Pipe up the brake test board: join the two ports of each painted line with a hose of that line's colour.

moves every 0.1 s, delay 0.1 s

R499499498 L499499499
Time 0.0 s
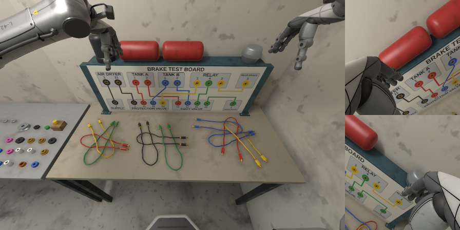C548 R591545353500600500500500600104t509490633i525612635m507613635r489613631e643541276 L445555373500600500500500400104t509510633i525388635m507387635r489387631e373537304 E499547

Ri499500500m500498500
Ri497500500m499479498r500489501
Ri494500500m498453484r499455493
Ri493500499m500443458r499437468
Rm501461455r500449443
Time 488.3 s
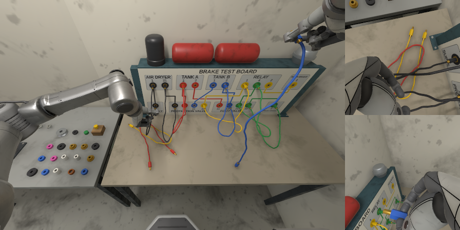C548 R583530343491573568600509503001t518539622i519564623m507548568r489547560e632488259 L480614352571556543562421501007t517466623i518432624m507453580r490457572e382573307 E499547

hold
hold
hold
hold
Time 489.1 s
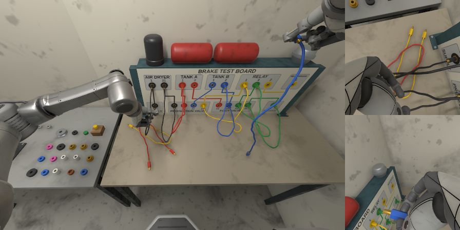C548 R583530343491573568599510503001t518539622i519564623m507548568r489547560e631488259 L479614351571556543562422501007t517466623i518432624m507453580r490457572e380572307 E499547

hold
hold
hold
hold
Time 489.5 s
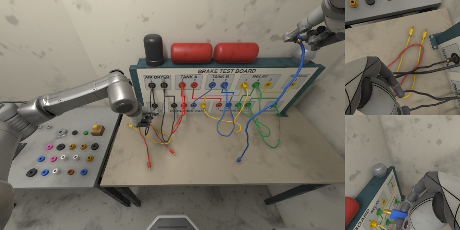C548 R583530343491573568599510503001t518539622i519564623m507548568r489547560e631488259 L479614351571556543562422501007t517466623i518432624m507453580r490457572e380572307 E499547

hold
Rt505521490i503484493
hold
hold
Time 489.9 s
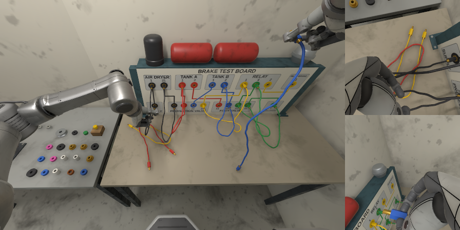C548 R583530343491573568599510503001t518539621i520564623m507548568r489547560e631488259 L479614351571556543562422501007t517466623i518432624m507453580r490457572e380572307 E499547

Ri502482491
hold
hold
Rt504519492i498481490
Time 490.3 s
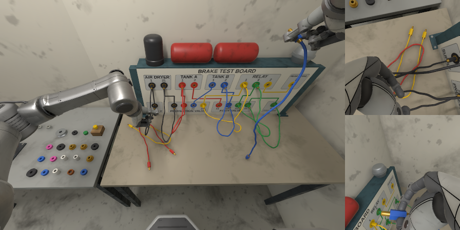C548 R583530343491573568599510503000t518540621i525564624m507548568r489547560e631488259 L479614351571556543562422501007t517466623i518432624m507453580r490457572e380572307 E499547

hold
Rt505519491
Rt506519491
Rt506519491
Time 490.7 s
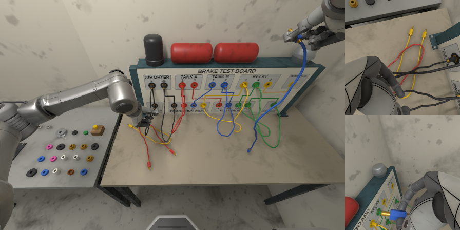C548 R583530343491573568599510503000t518540621i524564624m507548568r489547560e631488259 L479614351571556543562422501007t517466623i518432624m507453580r490457572e380572307 E499547

Rt506519491
Rt507519491
Rt507519491
Rt507519491
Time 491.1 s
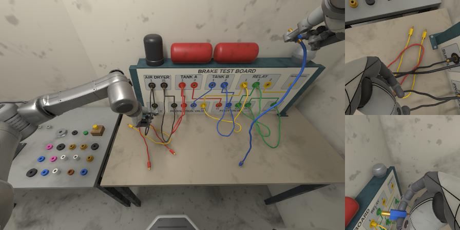C548 R583530343491573568599510503000t518540621i524564624m507548568r489547560e631488259 L479614351571556543562422501007t517466623i518432624m507453580r490457572e380572307 E499547

Rt507519491
Rt507519491
Rt508519491i499481489
Rt508519491
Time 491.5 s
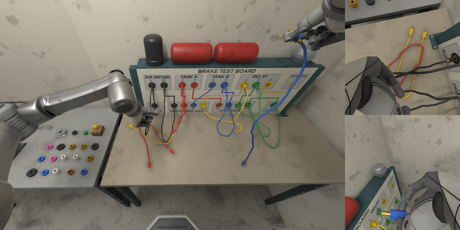C548 R583530343491573568599510503000t518540621i523564624m507548568r489547560e631488259 L479614351571556543562422501007t517466623i518432624m507453580r490457572e380572307 E499547

Rt508519491i501481490
Rt508519491i503483492
Rt508519491
Rt508519491
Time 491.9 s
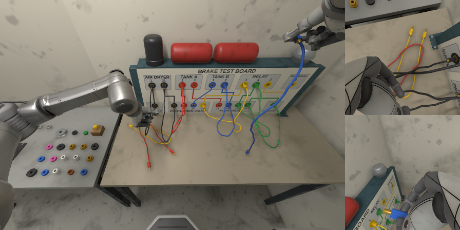C548 R583530343491573568599510503000t518540621i518565624m507548568r489547560e631488259 L479614351571556543562422501007t517466623i518432624m507453580r490457572e380572307 E499547

Rt508519491
Rt508519491
Rt508519491
Rt508519491
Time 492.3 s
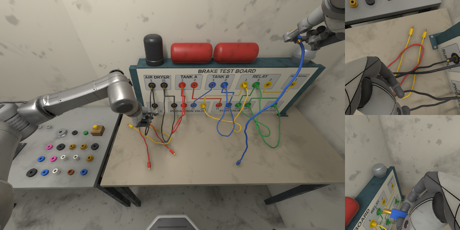C548 R583530343491573568599510503000t518540621i518565624m507548568r489547560e631488259 L479614351571556543562422501007t517466623i518432624m507453580r490457572e380572307 E499547

Rt508519492
Rt508519492i504482491
Rt508519492
Rt508519491i502481490
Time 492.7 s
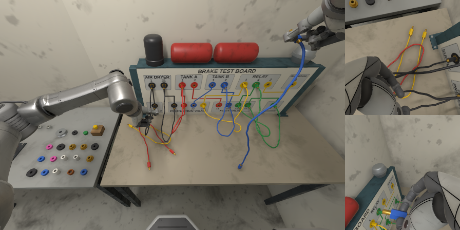C548 R583530343491573568599510503000t518540621i524565624m507548568r489547560e631488259 L479614351571556543562422501007t517466623i518432624m507453580r490457572e380572307 E499547

Rt508518491i497479487
Rt509518491
Rt509519491i501481489
Rt509519491i503483491
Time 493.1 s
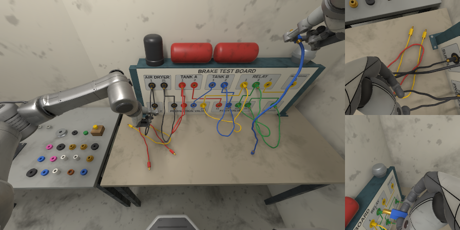C548 R583530343491573568599510503000t518540621i519564623m507548568r489547560e631488259 L479614351571556543562422501007t517466623i518432624m507453580r490457572e380572307 E499547

Rt509519491
Rt509519492i502482491
Rt509519492
Rt509519492
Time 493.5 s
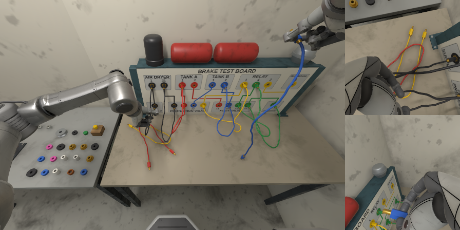C548 R583530343491573568599510503000t518540621i519565623m507548568r489547560e631488259 L479614351571556543562422501007t517466623i518432624m507453580r490457572e380572307 E499547

Rt509519491
Rt509519491
Rt509519492
Rt509519492
